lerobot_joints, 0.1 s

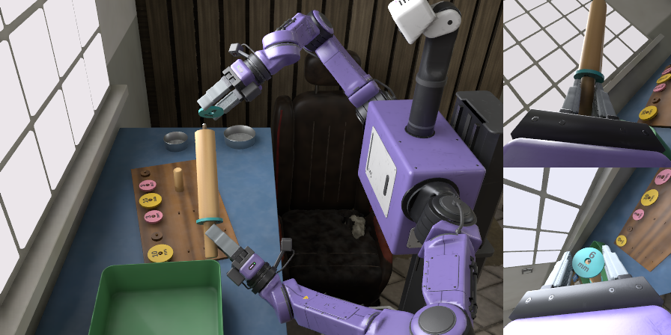R joints 138 33 81 104 65 78 100, 542 -29 1197, 79 24 -57, -34 -60 -72, 56. L joints 101 73 53 121 -104 61 90, 544 189 1011, 71 -55 45, 0 -64 -77, 26. Torso joints 642. Base. Camera 525 987 1734, -6 -82 -57, -100 7 0
{"right_j1.pos": 138.4, "right_j2.pos": 33.1, "right_j3.pos": 80.7, "right_j4.pos": 103.5, "right_j5.pos": 64.7, "right_j6.pos": 78.0, "right_j7.pos": 99.8, "right_grip.pos": 59, "left_j1.pos": 100.6, "left_j2.pos": 73.0, "left_j3.pos": 53.4, "left_j4.pos": 121.5, "left_j5.pos": -104.1, "left_j6.pos": 60.7, "left_j7.pos": 89.7, "left_grip.pos": 28, "t1.pos": 642.0, "forward.pos": 0.0, "left.pos": 0.0, "turn_left.pos": 0.0}

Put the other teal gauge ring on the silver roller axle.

{"right_j1.pos": 136.5, "right_j2.pos": 31.7, "right_j3.pos": 79.9, "right_j4.pos": 101.8, "right_j5.pos": 63.5, "right_j6.pos": 76.2, "right_j7.pos": 100.6, "right_grip.pos": 49, "left_j1.pos": 100.5, "left_j2.pos": 72.9, "left_j3.pos": 53.6, "left_j4.pos": 121.5, "left_j5.pos": -104.2, "left_j6.pos": 61.4, "left_j7.pos": 89.6, "left_grip.pos": 0, "t1.pos": 642.2, "forward.pos": 0.0, "left.pos": 0.0, "turn_left.pos": 0.0}
